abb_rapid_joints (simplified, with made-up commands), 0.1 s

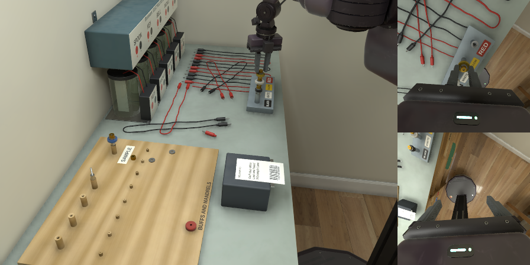R joints 158 23 -122 137 -43 41 -157, 300 -69 322, 0 0 -100, 0 -100 0, 110. L joints 88 14 -108 63 -73 7 130, 576 97 95, 0 0 -100, -17 -99 0, 22. Torso joints 823. Base. Camera -436 731 635, 76 -30 -58, -36 -93 1
T_ROB_R: MoveAbsJ [158.1,23.0,-122.5,136.8,-42.9,41.3,-156.6], v10, fine, tool0;
T_ROB_R: g_MoveTo 110.0;
T_ROB_L: MoveAbsJ [88.5,14.2,-107.7,62.8,-73.1,6.6,130.2], v10, fine, tool0;
T_ROB_L: g_MoveTo 22.2;
Set_torso [823.3];
Set_base [0.0,0.0,0.0];

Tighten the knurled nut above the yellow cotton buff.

T_ROB_R: MoveAbsJ [157.8,22.9,-122.6,136.9,-42.9,41.0,-156.6], v20, fine, tool0;
T_ROB_L: MoveAbsJ [87.2,14.4,-105.6,62.1,-74.2,4.9,145.6], v100, fine, tool0;
T_ROB_L: g_MoveTo 0.2;
Set_torso [825.2];
Set_base [0.0,0.1,0.0];
